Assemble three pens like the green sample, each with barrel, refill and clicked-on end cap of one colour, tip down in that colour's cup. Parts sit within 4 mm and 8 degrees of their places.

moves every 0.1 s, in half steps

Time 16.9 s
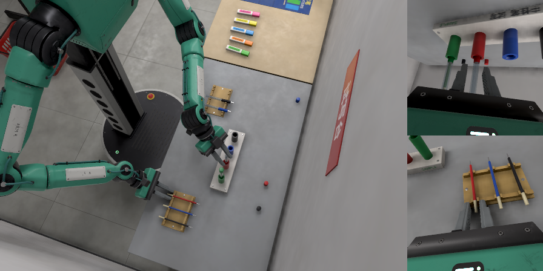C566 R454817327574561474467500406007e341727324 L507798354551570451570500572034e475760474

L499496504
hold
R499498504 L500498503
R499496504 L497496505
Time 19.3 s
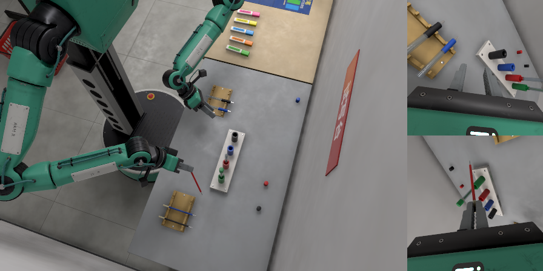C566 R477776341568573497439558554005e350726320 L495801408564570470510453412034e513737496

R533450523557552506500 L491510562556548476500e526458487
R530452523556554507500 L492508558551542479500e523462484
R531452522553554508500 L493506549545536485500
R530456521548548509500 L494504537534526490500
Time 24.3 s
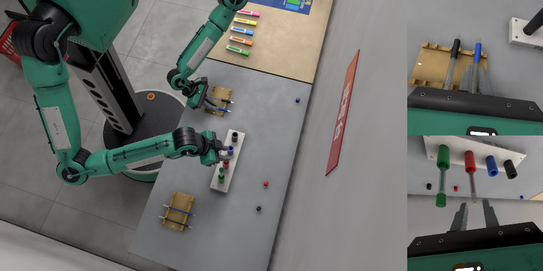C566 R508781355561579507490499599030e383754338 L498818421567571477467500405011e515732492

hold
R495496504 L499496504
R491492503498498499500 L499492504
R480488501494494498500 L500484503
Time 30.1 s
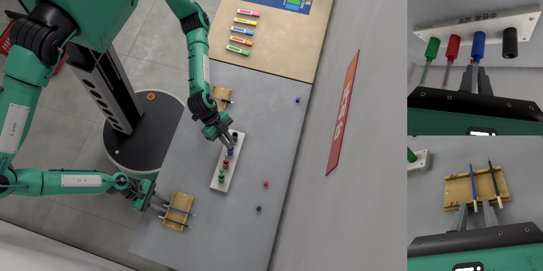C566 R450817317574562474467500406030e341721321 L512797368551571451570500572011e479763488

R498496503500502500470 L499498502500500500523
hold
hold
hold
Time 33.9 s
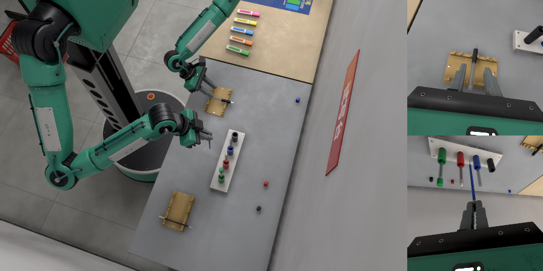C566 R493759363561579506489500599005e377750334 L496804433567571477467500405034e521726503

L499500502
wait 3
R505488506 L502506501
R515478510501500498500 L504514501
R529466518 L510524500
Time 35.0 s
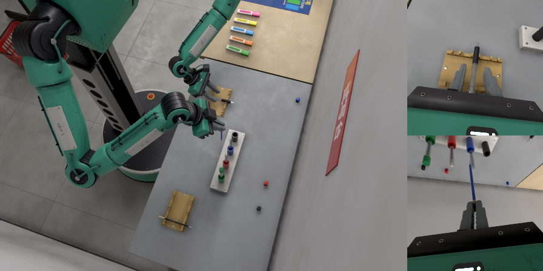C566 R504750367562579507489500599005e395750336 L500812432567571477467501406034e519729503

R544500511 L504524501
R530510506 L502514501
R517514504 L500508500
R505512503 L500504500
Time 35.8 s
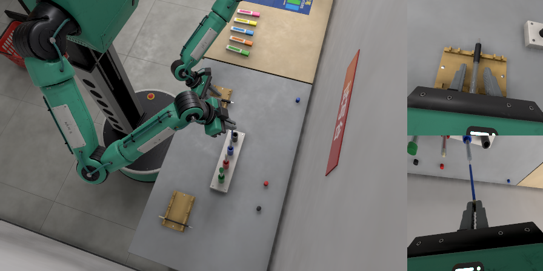C566 R513752369562578507489500599005e401751338 L501817431567571477467500406034e518731503

hold
R497500500
R496502502502500501500
R498508503
R498516503
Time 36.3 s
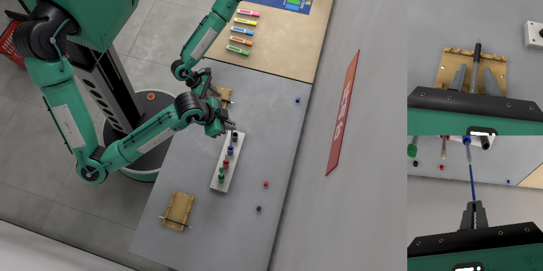C566 R513754369561579508489499599005e400752338 L501817431567571477467500406034e518731503

R499524502
R499530502
R499542502
R498554503
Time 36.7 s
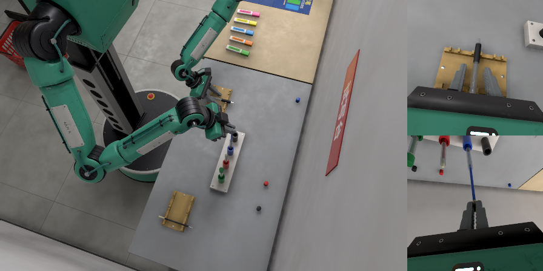C566 R513762369561579508489499599005e398753340 L501817431567571477467500406034e518731503

R496568502
R499574502
R499570502
R499558502
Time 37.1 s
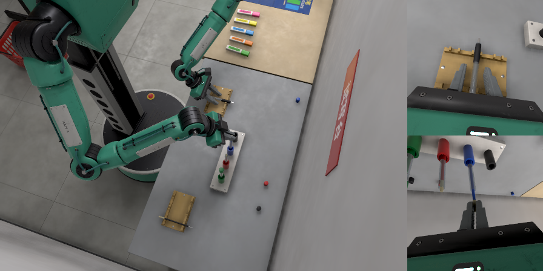C566 R513775369561579508489499599005e392757343 L501817431567571477467500406034e518731503

R499538502
R498520503
R498506503
hold
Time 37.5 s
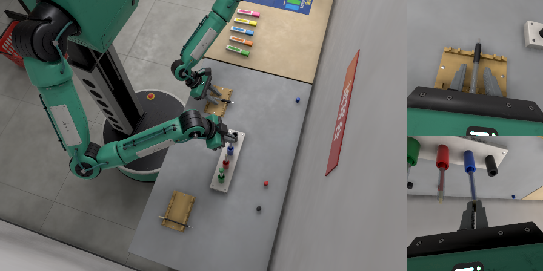C566 R513781369561579508490499599005e391758344 L501817431567571477467500406034e518731503

hold
hold
R497498500500500500525 L499498502500500500466
hold
R499498502
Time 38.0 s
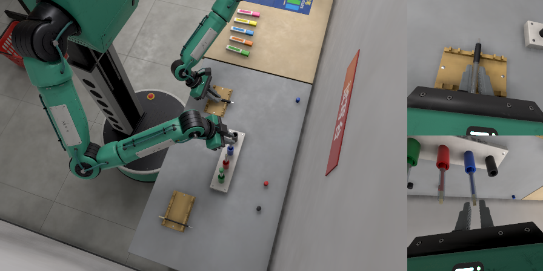C566 R513781369561579508490499599028e391758344 L501817431567571477467500406012e518731503

hold
R496496502497500500500 L499496502
R490492500497498500500 L499492502
R480490498496494499500 L499484502
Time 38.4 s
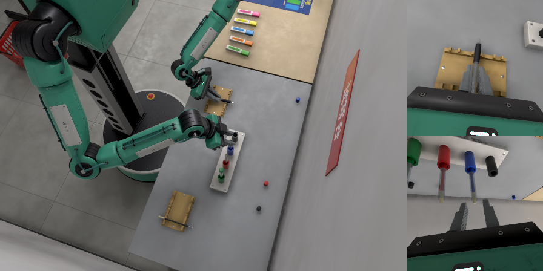C566 R512780369561579507489500599030e390758344 L501817431567571477467500406011e518731503

R469488493492490497500 L499476502
R456490486483484496500 L500468497494494501500
R444492476473474493500 L500462493487488505500e508488506
R437500464464462492500 L501462484477480508500
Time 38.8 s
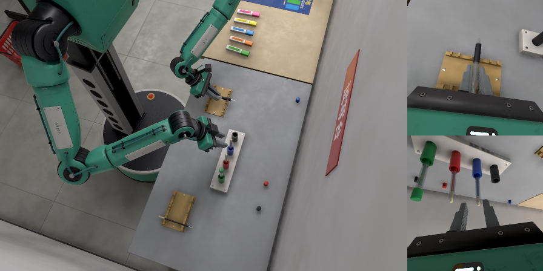C566 R504779366563578505477512597030e382754338 L501811431566571476471496404011e520728504

R435510453454454492500 L506462475468472512500
R434520447449450493500 L506468470457464516500
R434524442444446493500 L510470465449458521500
R435526440441444493500 L510472461445452523500
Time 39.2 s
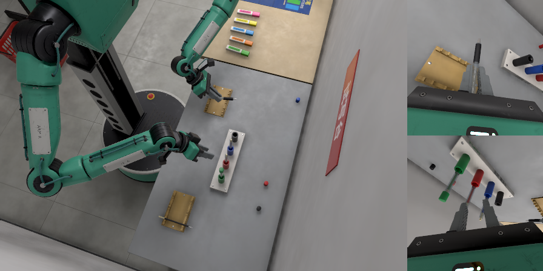C566 R490782355566575500448545572030e366739325 L503804424564571472497466406011e518732509

R435526440439446494500 L513472460444450524500e481530521
R433526439437446495500 L511474459443450526500e479530517
R433526439438448498500 L510474461445452527500
R435526440437448500500 L509472460446452528500
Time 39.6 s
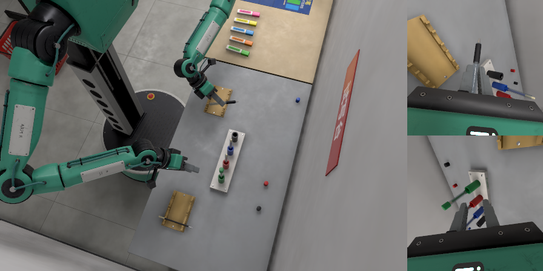C566 R477788341570572494431569521030e354723317 L505799415562571467538436433011e514738513

R434526442436450501500 L510472461445450530500
R435526440436450501500 L510472461447450531500
R435526440436452504500 L509474460448450532500e470534498
R435526440435452506500 L510472458448450532500
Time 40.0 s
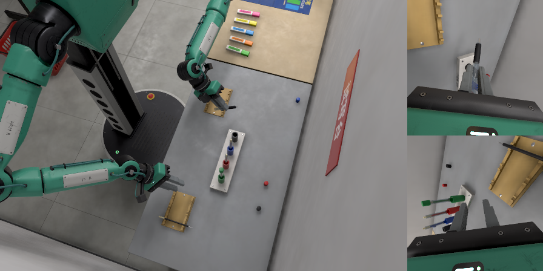C566 R463794328572568487433564463030e346710314 L508793406559572462570432479011e507746514

R435526440434452508500 L511472459449450535500
R436526441434454508500 L510472461450450536500
R437524444435458509500 L510474461450450536500
R442522450440462509500 L509474460450450536500e459534479
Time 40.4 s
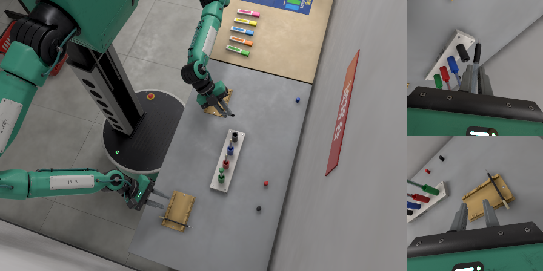C566 R450800315574564480451531419030e340704314 L510788396555572457584454530011e498754511

R452516457449468511500 L509474462455452537500
R466512469463476508500 L508474467460456533500
R476508478475484504500 L507480473466464528500
R485504490486492502500 L505484479475472522500
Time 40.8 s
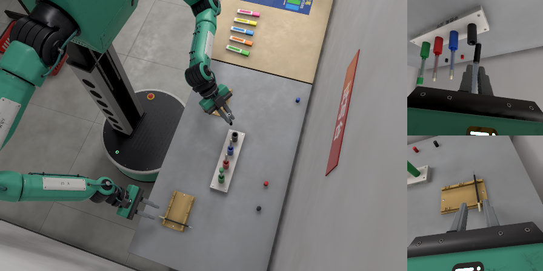C566 R442803308575562475466503406030e338701314 L512783389551572453575488565011e490760506

L504488488483482515500
R499496502497500500500 L501492496490490508500
L500496500
hold
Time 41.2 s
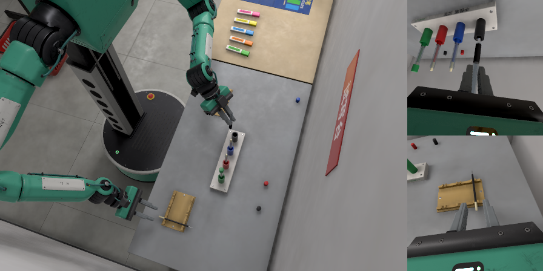C566 R442804307575562474467500405030e338701314 L513782387551571452569499572011e487762504

L499498502500500500500
hold
R500502503 L502498501
R503508502 L507500497
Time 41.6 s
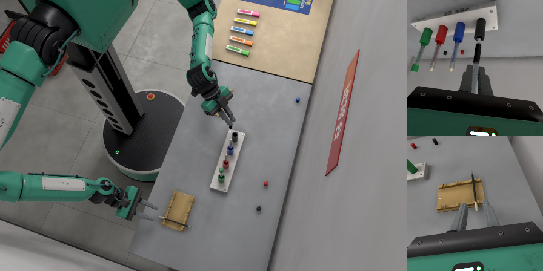C566 R442804307575562474467500405030e338701314 L513782386551571452569499572011e487762504

R509518501 L511504491
R513528499 L516508487
R514536500 L516512487
R514538500500502500500 L514518490
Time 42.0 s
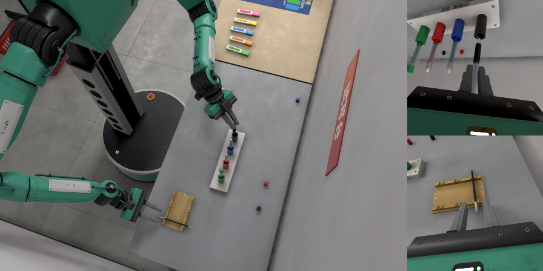C566 R445811307574562474467500406030e339708316 L516784383551572452569499572011e487761502

R512534501 L508524496
R509528501 L503526500
R504520501 L498528503e499500502
R503512500 L498532503
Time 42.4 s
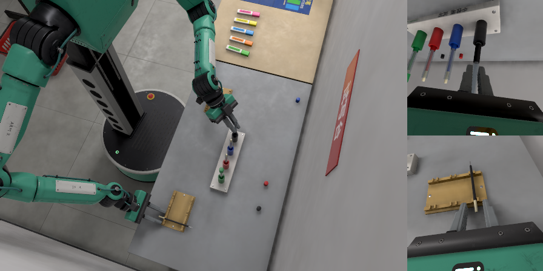C566 R446817306574561474466500406030e341716318 L517790383551571452569499572011e486762501

L500532503
L499532502
R499498502 L498524503
L498516503
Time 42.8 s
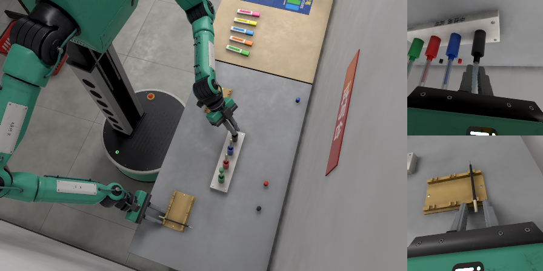C566 R447817306574562474466500406030e341717319 L517797383551571452569499572011e485763502

L499508504
hold
hold
L499498502
hold
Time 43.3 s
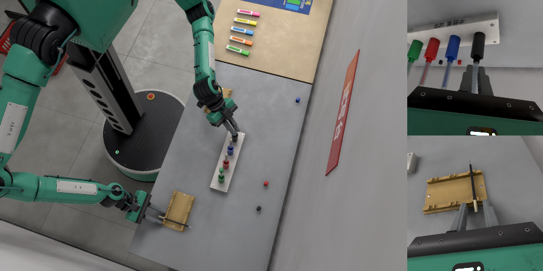C566 R447817306574562474466500406030e341717319 L517798383551571452569499572011e484763502

R499498502500500500470 L499498502500500500529
hold
hold
R499496504
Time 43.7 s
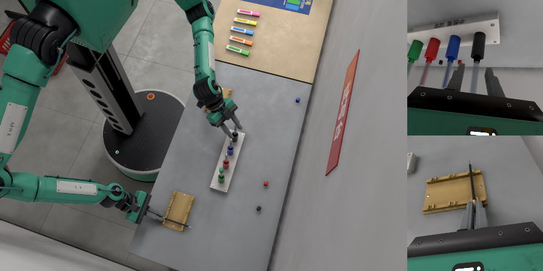C566 R447817306574562474466500406005e341717319 L517798382551572452569499572040e484763502

hold
hold
R499494504 L497496505
R499490504 L493494510501502498500
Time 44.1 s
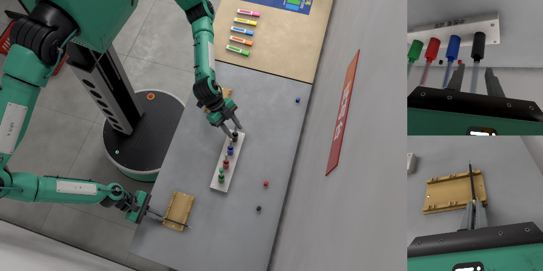C566 R447817306574562473466500406005e341716319 L517797383551572452570499572040e484763502

R499482504 L487490518505506496500
R499474504501500498500 L481486528507510493500
R504466508507504497500 L481486538514516488500
R510458517514508498500 L487490550521524480500
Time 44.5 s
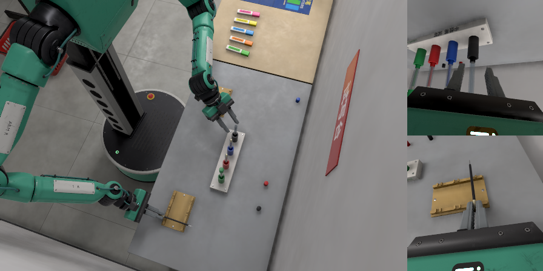C566 R447812307574562474465504407005e340713317 L513795389551572453576489565040e486763507

R519452528525516496500 L503494556528532473500
R527450541537524492500 L522500559537540467500e561460542
R537450552548532490500 L543504557542546464500e573446536
R544450562557538488500 L559508551546550462500
